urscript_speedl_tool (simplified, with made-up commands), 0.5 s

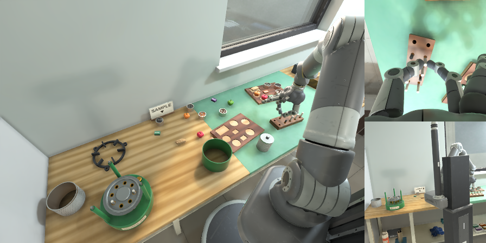R 574 690 717, -1 100 1, -52 -1 85, 5, tips 0 -15 176, 30 123 159, 0 13 178, -30 122 159. Camera 767, -3 72 69, 100 4 0

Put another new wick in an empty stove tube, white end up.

speedl(in_tool([0.006, 0.004, -0.130, -0.02, 0.00, 0.00]), a=5)
rq_move(255)
set_thumb([0.000, 0.008, -0.004])
set_index([0.000, -0.021, 0.014])
set_middle([0.000, -0.009, -0.003])
set_ring([0.000, -0.023, 0.015])
